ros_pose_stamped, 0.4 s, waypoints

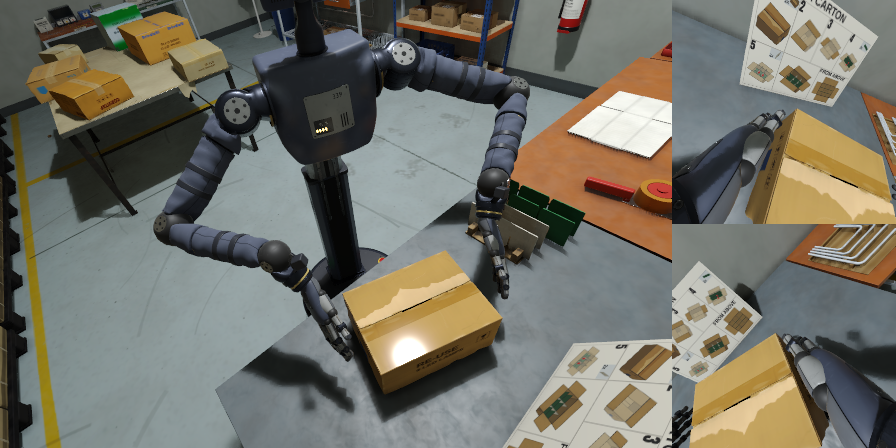R 536 -126 177, 13 87 -48, 77 -40 -50, 30, tips 57 103 75, 27 143 97, 4 154 102, -17 144 97, -40 123 85. L 539 160 153, 11 -86 -49, -80 -37 48, 30, tips 56 -104 74, 27 -143 97, 4 -154 102, -18 -145 98, -40 -123 85. Base. Camera 925 -214 862, -69 14 -71, 34 93 -15
right_pose: {position: {x: 0.5358, y: -0.1258, z: 0.1773}, orientation: {x: -0.791, y: -0.339, z: -0.269, w: 0.432}}
right_gripper: {position: 0.0302}
right_thumb: {thumb_x: 0.0570, thumb_y: 0.1033, thumb_z: 0.0746}
right_index: {index_x: 0.0271, index_y: 0.1430, index_z: 0.0967}
right_middle: {middle_x: 0.0041, middle_y: 0.1538, middle_z: 0.1016}
right_ring: {ring_x: -0.0174, ring_y: 0.1444, ring_z: 0.0971}
right_little: {little_x: -0.0401, little_y: 0.1226, little_z: 0.0852}
left_pose: {position: {x: 0.5390, y: 0.1595, z: 0.1532}, orientation: {x: 0.785, y: -0.362, z: 0.266, w: 0.427}}
left_gripper: {position: 0.0297}
left_thumb: {thumb_x: 0.0562, thumb_y: -0.1037, thumb_z: 0.0745}
left_index: {index_x: 0.0267, index_y: -0.1432, index_z: 0.0967}
left_middle: {middle_x: 0.0042, middle_y: -0.1536, middle_z: 0.1019}
left_ring: {ring_x: -0.0178, ring_y: -0.1447, ring_z: 0.0978}
left_little: {little_x: -0.0400, little_y: -0.1228, little_z: 0.0852}
base: {forward: 0.0000, left: 0.0000, turn_left: 0.000}

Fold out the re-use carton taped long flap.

right_pose: {position: {x: 0.5161, y: -0.1459, z: 0.1737}, orientation: {x: -0.716, y: -0.602, z: -0.183, w: 0.303}}
right_gripper: {position: 0.0304}
right_thumb: {thumb_x: 0.0559, thumb_y: 0.1038, thumb_z: 0.0752}
right_index: {index_x: 0.0268, index_y: 0.1438, index_z: 0.0968}
right_middle: {middle_x: 0.0041, middle_y: 0.1533, middle_z: 0.1013}
right_ring: {ring_x: -0.0176, ring_y: 0.1449, ring_z: 0.0971}
right_little: {little_x: -0.0399, little_y: 0.1227, little_z: 0.0856}
left_pose: {position: {x: 0.5338, y: 0.1928, z: 0.1425}, orientation: {x: 0.700, y: -0.620, z: 0.169, w: 0.312}}
left_gripper: {position: 0.0289}
left_thumb: {thumb_x: 0.0536, thumb_y: -0.1046, thumb_z: 0.0744}
left_index: {index_x: 0.0268, index_y: -0.1440, index_z: 0.0963}
left_middle: {middle_x: 0.0044, middle_y: -0.1529, middle_z: 0.1024}
left_ring: {ring_x: -0.0173, ring_y: -0.1449, ring_z: 0.0978}
left_little: {little_x: -0.0400, little_y: -0.1231, little_z: 0.0849}
